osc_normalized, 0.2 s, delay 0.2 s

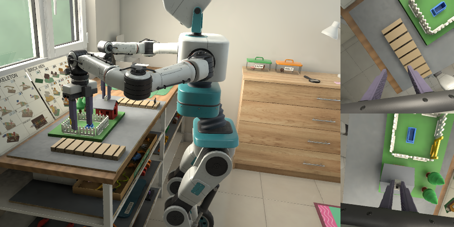R 515 -151 136, 0 0 -100, 100 -9 0, 17. L 500 299 160, 0 0 -100, -53 -85 0, 62. Base. Camera 110 1440 641, 4 -94 -34, -100 -6 5

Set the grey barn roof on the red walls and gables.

[0.000, 0.000, 0.000, 0.000, 0.000, 0.000, 0.43, 0.000, 0.000, 0.000, 0.000, 0.000, 0.000, 0.03, 0.000, 0.000, 0.000]
